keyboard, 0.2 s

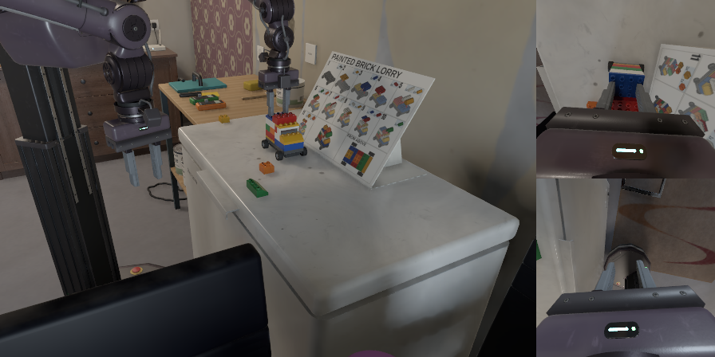R -243 353 689, 0 100 0, -75 0 -67, 38. L 32 356 1128, 1 100 -1, 90 0 43, 38. Base. Camera 475, 0 46 89, 100 0 0

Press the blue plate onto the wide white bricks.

L> d1 f4
